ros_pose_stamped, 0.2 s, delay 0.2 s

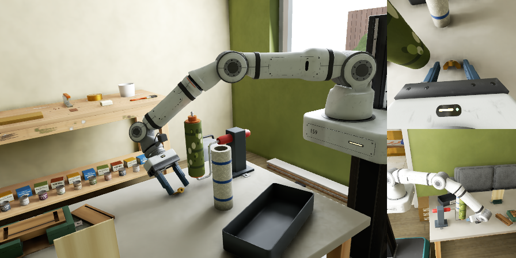R 652 -153 21, -25 66 -71, 94 35 0, 58. Base. Camera 951 632 467, -41 -86 -29, -89 45 -8
pose: {position: {x: 0.6523, y: -0.1526, z: 0.0208}, orientation: {x: -0.528, y: -0.759, z: -0.216, w: 0.314}}
gripper: {position: 0.0576}
base: {forward: 0.0000, left: 0.0000, turn_left: 0.000}

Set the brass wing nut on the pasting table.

pose: {position: {x: 0.6521, y: -0.1528, z: 0.0171}, orientation: {x: -0.526, y: -0.760, z: -0.215, w: 0.315}}
gripper: {position: 0.0176}
base: {forward: 0.0002, left: 0.0000, turn_left: 0.000}
